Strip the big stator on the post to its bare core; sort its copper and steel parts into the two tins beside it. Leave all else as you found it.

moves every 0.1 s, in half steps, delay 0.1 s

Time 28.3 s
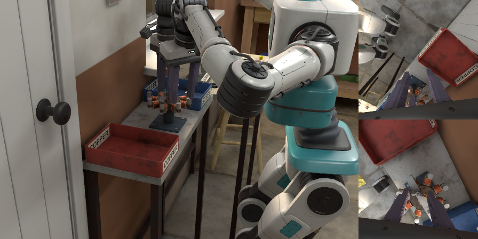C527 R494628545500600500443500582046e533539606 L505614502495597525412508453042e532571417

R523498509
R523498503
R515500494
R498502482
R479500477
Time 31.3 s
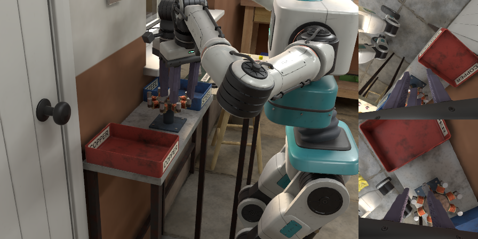C527 R497628534500600500443500582046e532540597 L505614502495597525412508453042e532571417

hold
R514500510e507486507
R529500518e511480519
R532500524
R530500524
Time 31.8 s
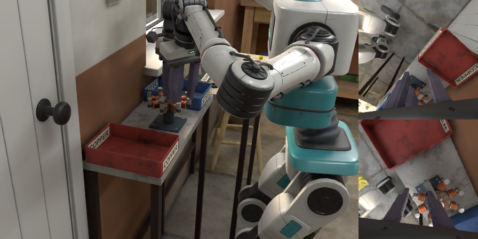C527 R500628536500600500443500582046e533538599 L505614501496597525412508453042e532572417

R512500529
R496500533
R482500531
R473500522
R468500502
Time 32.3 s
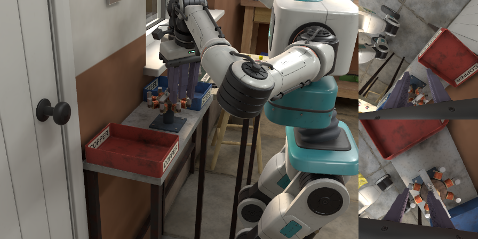C527 R502628543500600500443500582046e535536606 L505614502495597525412508453042e532572417

R468500486
R469500478
R470500476
R486500470
R504500467
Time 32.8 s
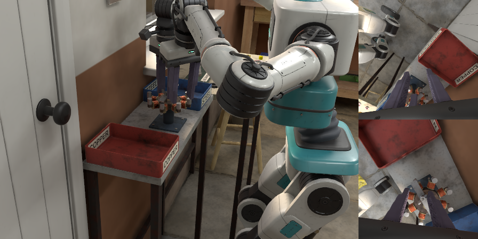C527 R493628541500600500443500582046e532540601 L505614502495597525412508453042e532572418

R518500469
R527500478
R532500496
R534500513
R533500522
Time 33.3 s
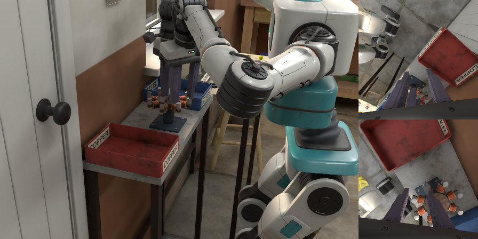C527 R498628535500600500443500582046e533539598 L505614502496597525412508453042e532572417

R528500524
R512500531
R496500533
R482500531
R473500522
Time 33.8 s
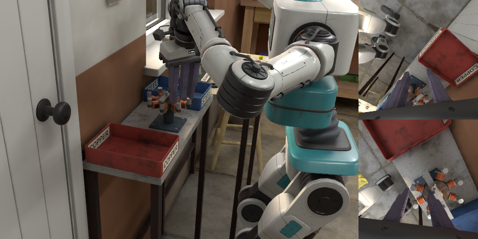C527 R503628542499600500443500582046e535536606 L505614502496597525412508453042e532572417

R468500504
R468500490
R473500498
R483500510
R492500513
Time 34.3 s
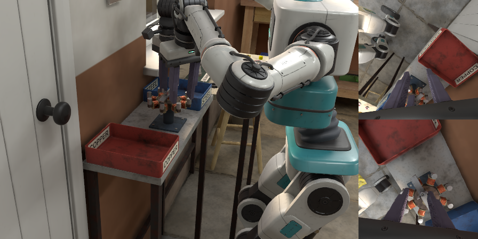C527 R495628544500600500443500582046e533539605 L505614501495597525412508453042e532572417

hold
hold
R500500500
R500500500500500500460
R500500500500500500460
R500500500500500500460
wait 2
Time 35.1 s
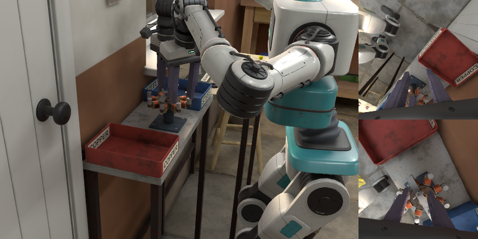C527 R494628545500600500443500582046e533540606 L505614502495597525412508453042e532572417

R500500500500500500475
hold
hold
R500500500500496500500e501494496
R500500500500476500500
